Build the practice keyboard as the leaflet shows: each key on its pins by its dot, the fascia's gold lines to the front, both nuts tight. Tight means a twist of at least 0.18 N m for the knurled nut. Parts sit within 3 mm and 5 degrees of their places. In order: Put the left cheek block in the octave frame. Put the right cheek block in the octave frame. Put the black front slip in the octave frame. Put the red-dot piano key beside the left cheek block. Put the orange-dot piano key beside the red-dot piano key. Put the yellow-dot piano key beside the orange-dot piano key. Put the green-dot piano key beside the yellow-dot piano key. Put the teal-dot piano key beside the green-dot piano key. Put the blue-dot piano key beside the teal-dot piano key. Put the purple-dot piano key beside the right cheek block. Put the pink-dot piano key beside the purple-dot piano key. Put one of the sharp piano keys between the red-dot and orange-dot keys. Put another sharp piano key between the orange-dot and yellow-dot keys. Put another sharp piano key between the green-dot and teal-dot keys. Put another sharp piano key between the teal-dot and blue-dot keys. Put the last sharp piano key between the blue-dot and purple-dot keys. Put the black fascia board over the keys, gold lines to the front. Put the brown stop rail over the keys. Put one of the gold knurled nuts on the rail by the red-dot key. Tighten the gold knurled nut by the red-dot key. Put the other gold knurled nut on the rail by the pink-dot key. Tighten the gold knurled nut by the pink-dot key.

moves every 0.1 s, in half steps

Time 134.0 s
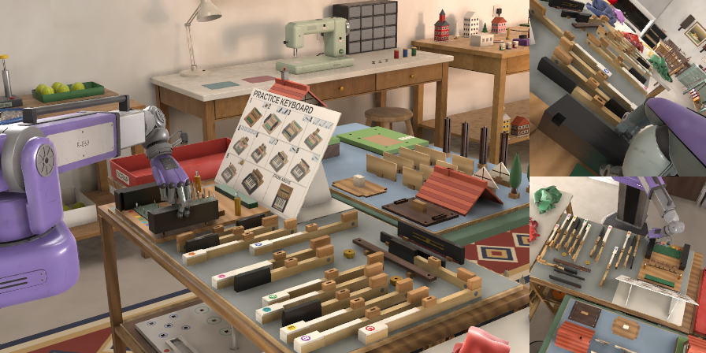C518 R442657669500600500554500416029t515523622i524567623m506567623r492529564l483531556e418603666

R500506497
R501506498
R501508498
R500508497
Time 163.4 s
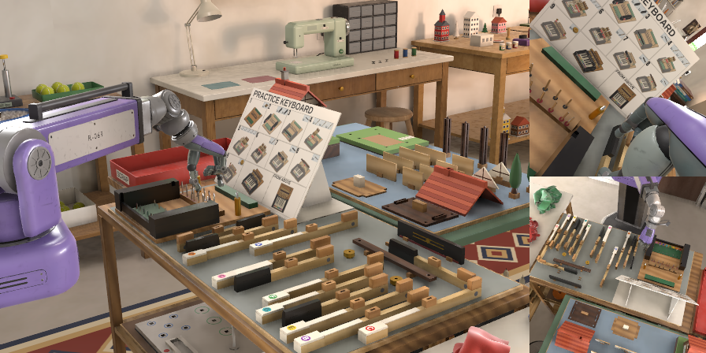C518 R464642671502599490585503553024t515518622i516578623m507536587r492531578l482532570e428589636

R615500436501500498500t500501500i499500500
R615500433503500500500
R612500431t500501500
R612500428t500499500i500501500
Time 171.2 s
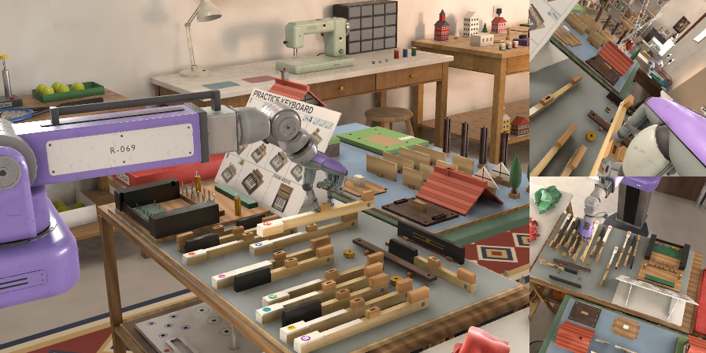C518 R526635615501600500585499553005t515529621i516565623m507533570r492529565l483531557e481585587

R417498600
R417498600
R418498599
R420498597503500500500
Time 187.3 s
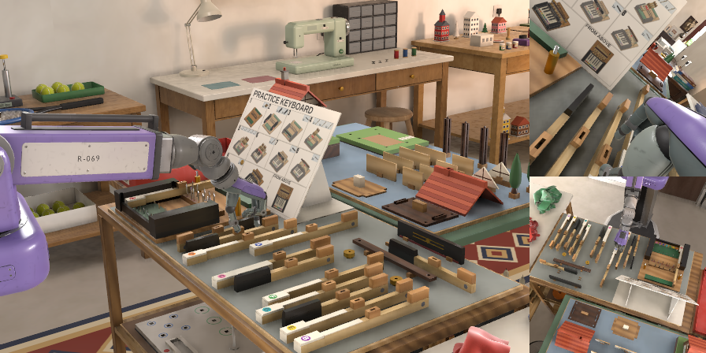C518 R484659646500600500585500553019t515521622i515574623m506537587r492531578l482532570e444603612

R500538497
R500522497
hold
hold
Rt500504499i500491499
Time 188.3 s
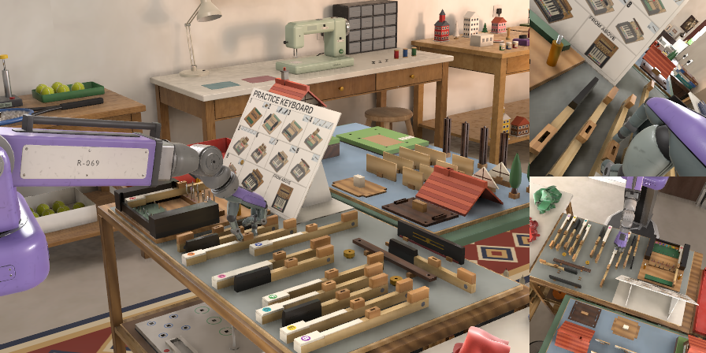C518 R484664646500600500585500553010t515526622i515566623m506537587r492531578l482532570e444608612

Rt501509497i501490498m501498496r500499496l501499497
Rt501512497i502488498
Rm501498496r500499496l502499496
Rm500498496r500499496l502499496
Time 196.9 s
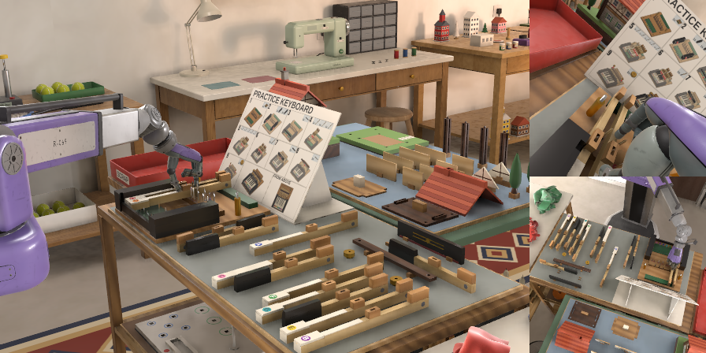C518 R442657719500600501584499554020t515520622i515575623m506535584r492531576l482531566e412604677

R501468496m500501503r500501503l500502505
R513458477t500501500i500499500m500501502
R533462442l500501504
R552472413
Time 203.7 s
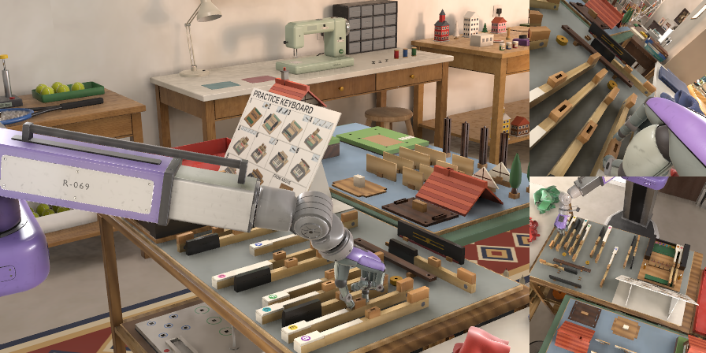C518 R538664561500600500584500554004t515532622i515568623m506534583r492531575l483531566e492609544

R498496499t501513496m501498496r500499496l501499496
R500482500m501499496r500499496l501499496
R500464500m500499496r500499496l501499496
R498448499m500499496r500499496
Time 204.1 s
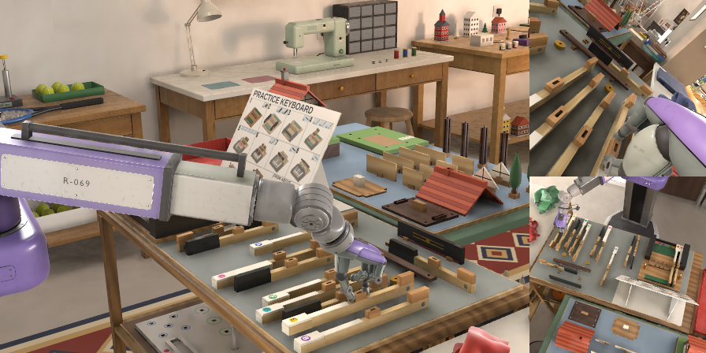C518 R538659561500600500584500554003t515533622i515569623m507533578r492529571l484530561e492606544

R498440499m500499496r500499496l500500498
R498444499m500499496r500499496l500501498
R498456499m500499496r500499496
R500476500
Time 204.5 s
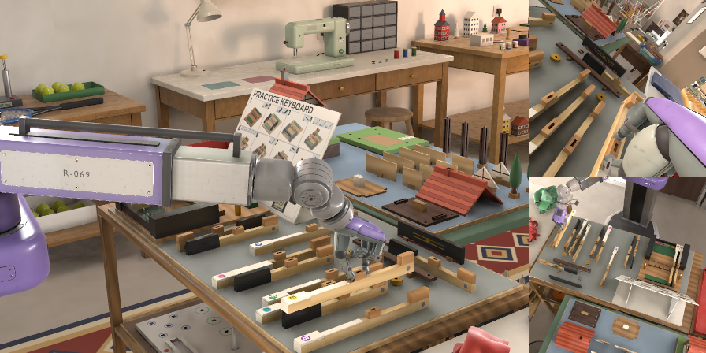C518 R538649561500600500584500554002t515533622i515569623m507532574r492528567l484530558e491597544

Rm500500497r500500497l500501499
hold
R497498500
Rm500501498r499501497
R498498499
R496490505
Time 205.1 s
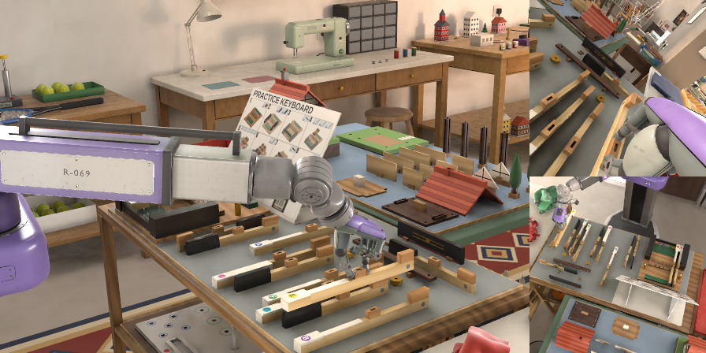C518 R538648561500600500584500554003t515533622i515569623m507533570r492529564l483531556e491596544

R490472512
R477462535
R459464564
R443474590
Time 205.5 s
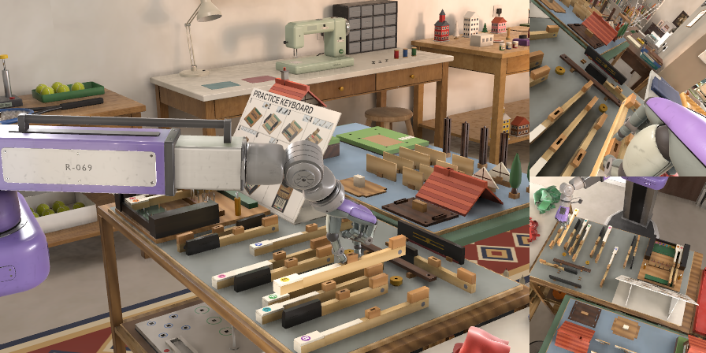C518 R534643566500600500584500554003t515533622i515569623m507533570r492529564l483531556e487591550

R433486605
R432494610501500498500
R431498611
R431498611
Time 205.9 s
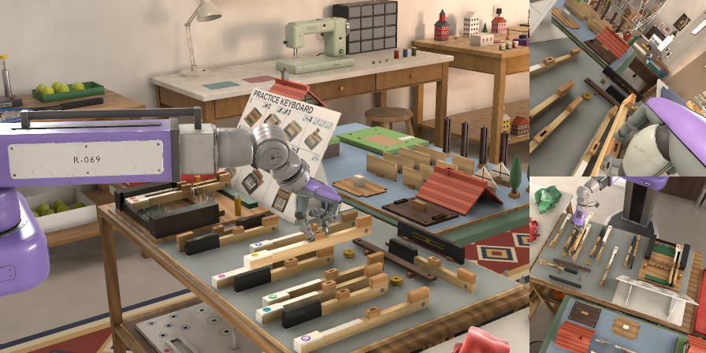C518 R521641589500600500585500553003t515533622i515569623m507533570r492529564l483531556e472589569

R430498610
R431498609
R431498611
R432498610
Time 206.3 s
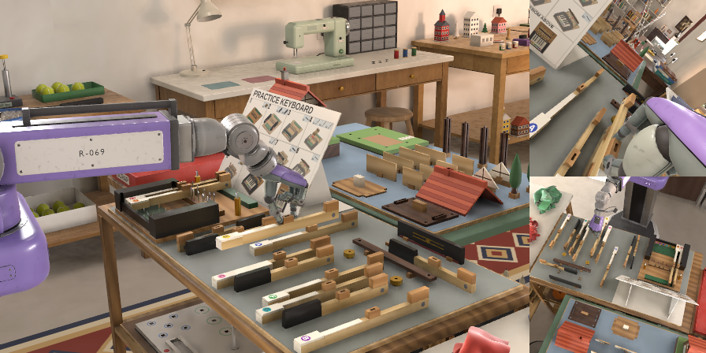C518 R504641615501600499585500553003t515533622i515569623m507533570r492529564l483531556e459589588

R432498610
R434498608t502513496i501487498
R432498610
R431498609
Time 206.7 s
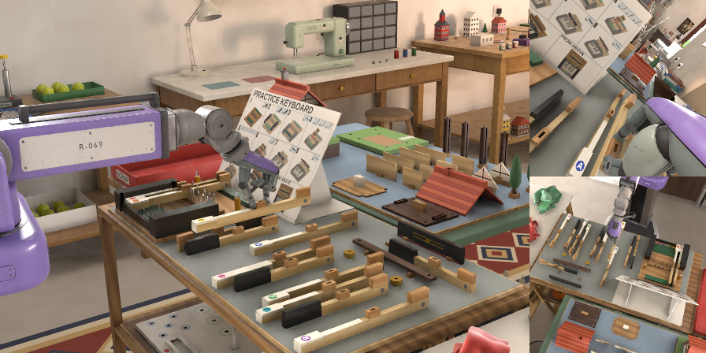C518 R489641639501600499585500553003t515532622i515568623m507533570r492529564l483531556e447589607

R431498609
R431498609
R432498610
R432498610
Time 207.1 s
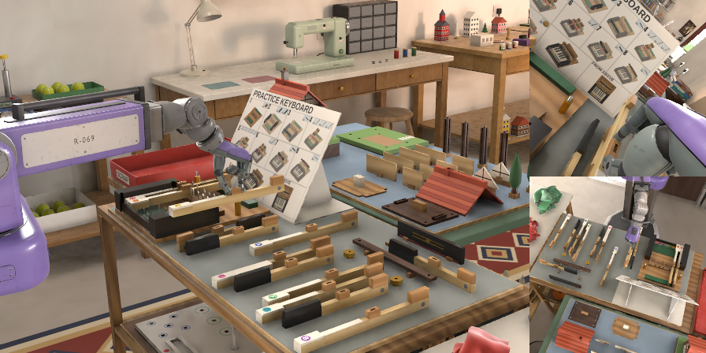C518 R476641660501600499585500553003t515532622i515568623m507533570r492529564l483531556e436589627

R432498607
R432498607
R434498608
R434498608
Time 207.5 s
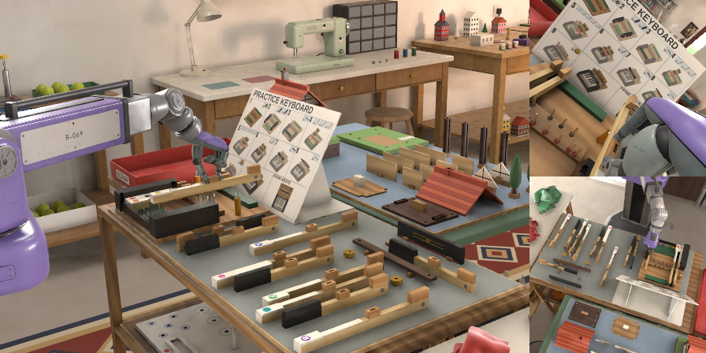C518 R460641687501600499585500553003t515532622i515568623m507533570r492529564l483531556e425589648

R436498602
R439502595
R448508581
R461516561
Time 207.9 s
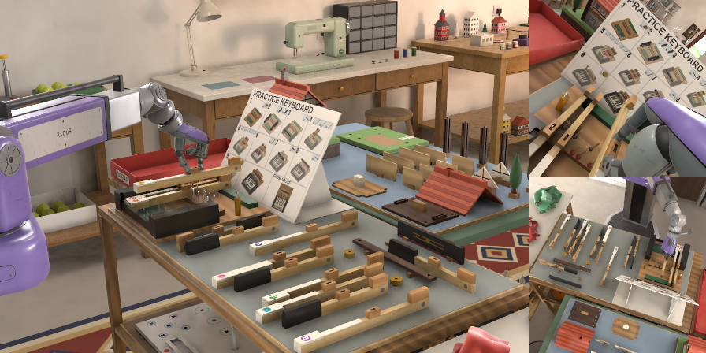C518 R448642706501600499585500553003t515532622i515568623m507533570r492529564l483531556e416590667

R477526535
R490526515
R497514503503500500500
hold
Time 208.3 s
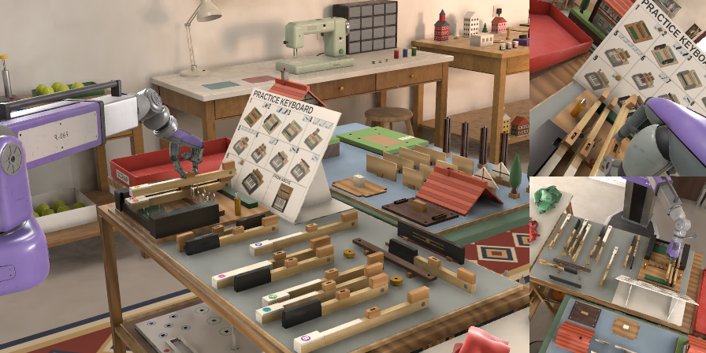C518 R444647714500600500585500553003t515532622i515568623m507533570r492529564l483531556e413595672

R501496496
hold
hold
hold
R501496496
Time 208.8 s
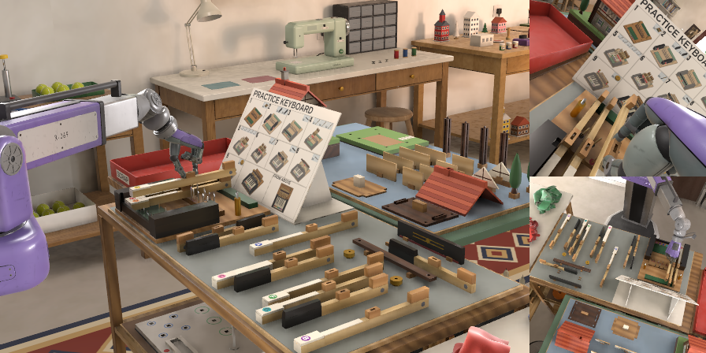C518 R444647713501600501585499553003t515532622i515568623m507533570r492529564l483531556e413595671

hold
hold
hold
hold
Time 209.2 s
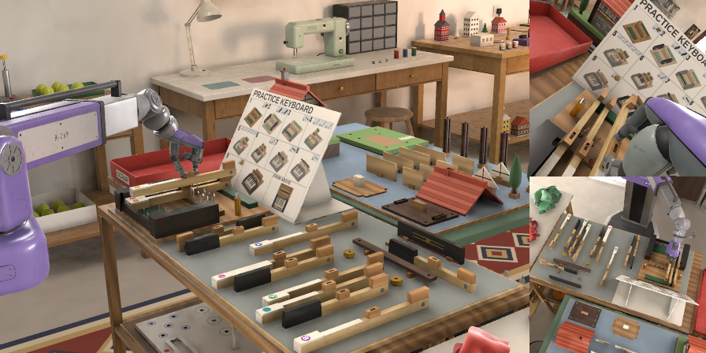C518 R444647713501600501585499553003t515532622i515568623m507533570r492529564l483531556e414594671

R500498497500498500500
R501500498
R503500497499498502500
hold
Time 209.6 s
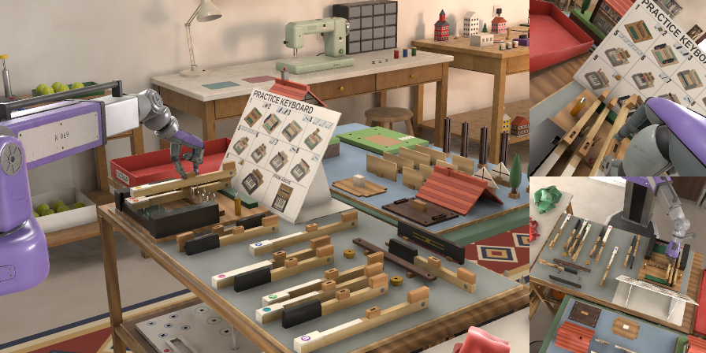C518 R444647713500600500584500554003t515532622i515568623m507533570r492529564l483531556e414595671

R500498497502498501500
hold
hold
hold
hold
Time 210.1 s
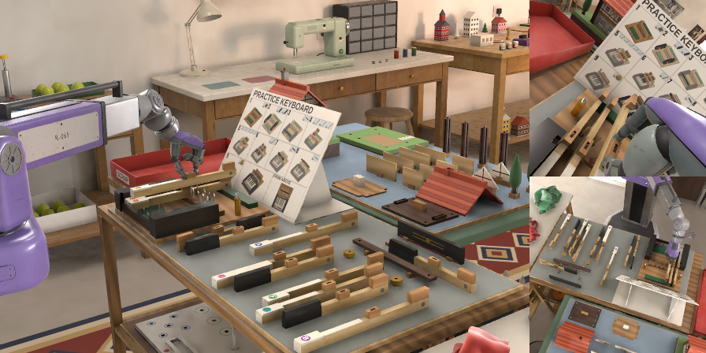C518 R444647713499600501583500555003t515532622i515568623m507533570r492529564l483531556e415595670

R501498498498500499500
R501500498
R498504499
R498508499
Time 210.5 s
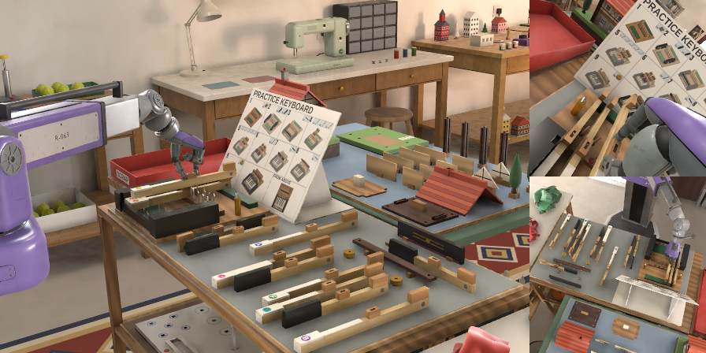C518 R444648713500600500583500555003t515532622i515568623m507533570r492529564l483531556e414595671

R500510497
R500510497
R500508497
R501508498t501513495
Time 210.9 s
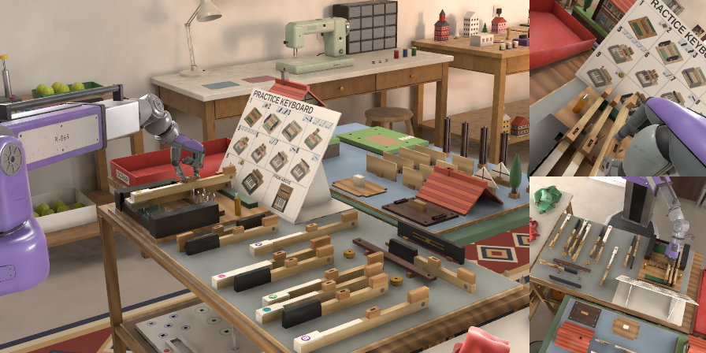C518 R444650713500600500584500555003t515532622i515568623m507533570r492529564l483531556e414597671

R501508498
R500508497
R500508497
R500508497
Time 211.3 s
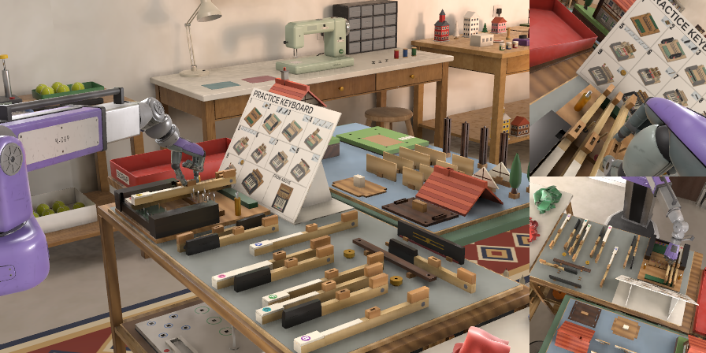C518 R444652713500600500583500555003t515532622i515567623m507533570r492529564l483531556e414599671

R500508497
R498508499
R498508499500502500500
R500508497
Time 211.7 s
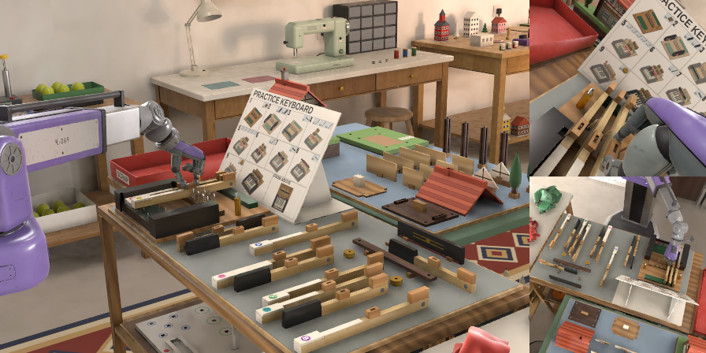C518 R444655713500600500584500555003t515532622i515567623m507533570r492529564l483531556e414601671

R501508498
R501508498
R500508497
R500506497
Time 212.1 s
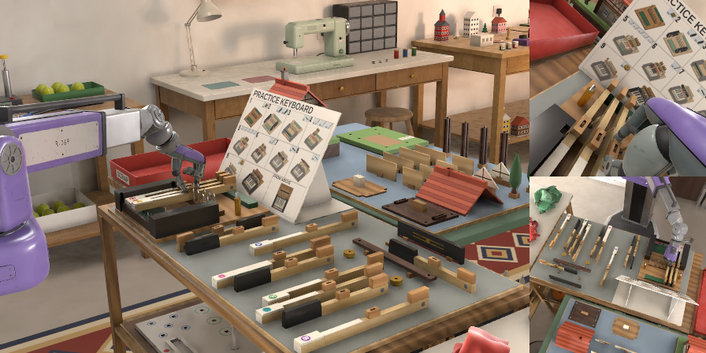C518 R444657713500600500584500554003t515532622i515567623m507533570r492529564l483531556e414603671

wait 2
Rt500510497i501492499r500500499
Rt500503499i500497500l501500500
Rt500499500i500501500r499500500l499500500
Rr499500500l499500500
Rt500499500i500501500r500500499l500500501
Rt500499500i500501500r501500500l501500500
Rt500497500i500503500
Rt500492500i500507500m500500504r500500503l501500504
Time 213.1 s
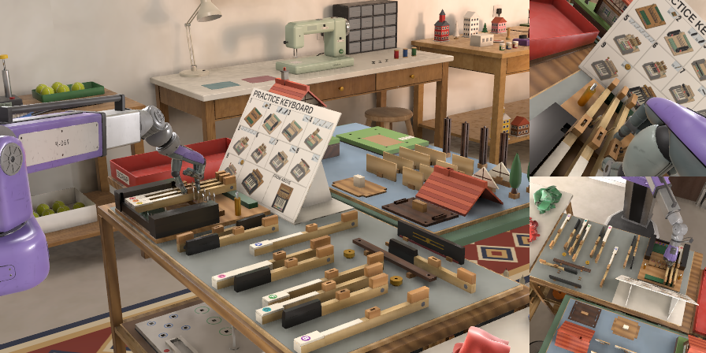C518 R444658713500600500584500554008t515528622i515570623m507533570r492529564l483531556e414604671

Rt500490500i500506500m500501505l501499507
Rt500490500i500502500m499502511r499501509l500499508
Rt500492500m500501506l500500506
Rm500500508l500501504
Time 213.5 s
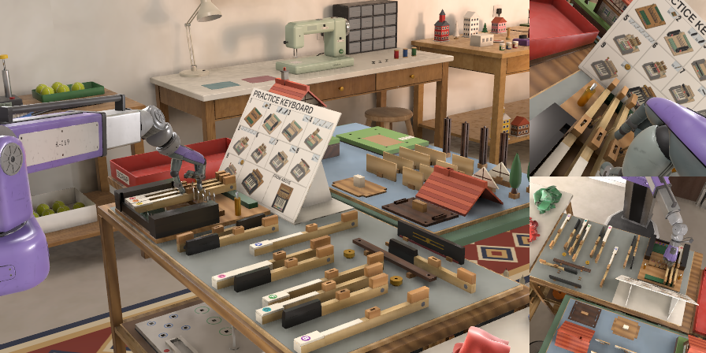C518 R444658713500600500584500554016t515523621i515574623m507534579r491530573l483530564e414604671

R500496497t500493500m500501506r500501503l500501503
R498480496r500501503
R506462489r500501503l500501502
R526456462t500502501m500501502l500501502
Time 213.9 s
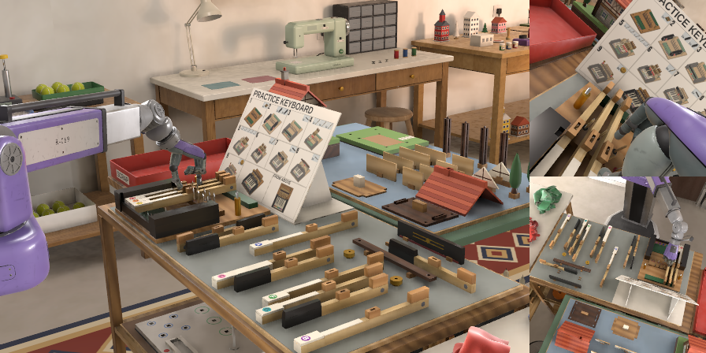C518 R445653712500600500584500554023t515516621i515574623m507535585r491531577l482531567e415600671

R549464429t500504501m500501502l500501504
R564476405m500501502
R570490397t500503500
R572496394
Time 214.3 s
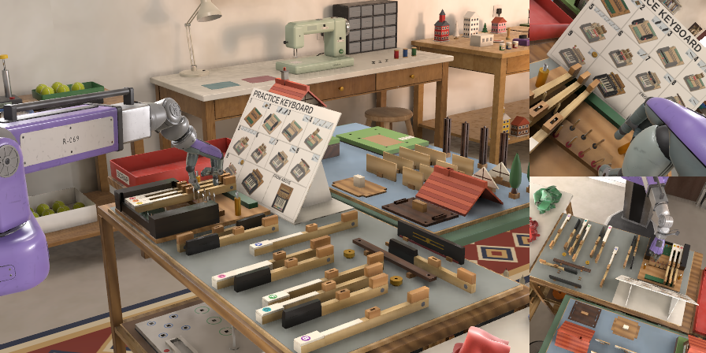C518 R457649695500600500584500554020t515520622i515574623m507536586r491531578l482532570e424596654

R572498394
R574498392
R574498392
R572498394
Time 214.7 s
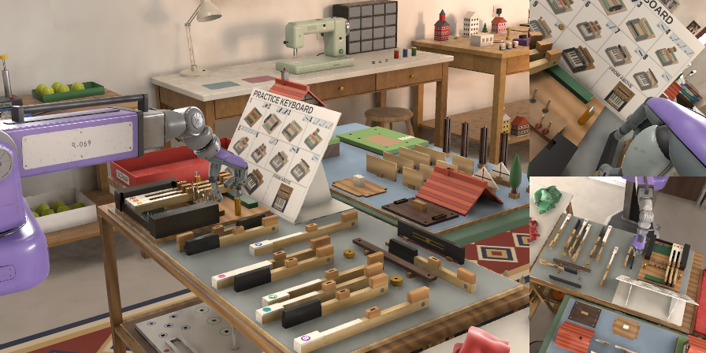C518 R473649672500600500584500555019t515521622i515574623m507536587r491531578l482532570e436596634

R572498394
R574498395
R574500392498502499500
R572498394
